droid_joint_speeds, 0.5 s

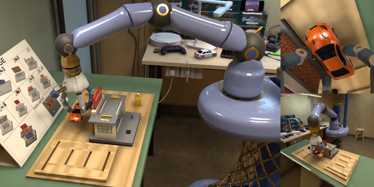R joints 15 64 36 52 -34 78 91, 658 -18 77, -10 -4 -99, 22 -98 2, 59, tips 0 -36 146, 35 20 146, -32 17 146. Torso joints 540. Base. Camera 610 977 684, -14 -86 -49, -99 16 0

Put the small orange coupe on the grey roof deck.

[-0.01, -0.26, 0.08, -0.08, 0.01, 0.32, -0.52, 0.69, 0.000, 0.000, 0.000, 0.000, 0.000, 0.000, 0.002, 0.002, 0.000, 0.000, 0.000, 0.000, 0.000]
